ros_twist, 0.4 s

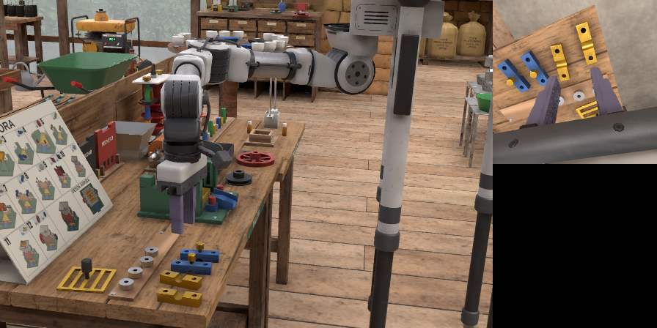R 495 552 948, 0 0 -100, 15 99 0, 38. Base. Camera 191 1586 1399, 17 -94 -30, -98 -19 2

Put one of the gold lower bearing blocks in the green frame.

twist: {linear: {x: -0.005, y: 0.048, z: -0.161}, angular: {x: 0.00, y: 0.00, z: 0.17}}
gripper: {position: 0.038}
cmd_vel: {linear: {x: 0.000, y: 0.000}, angular: {z: 0.000}}
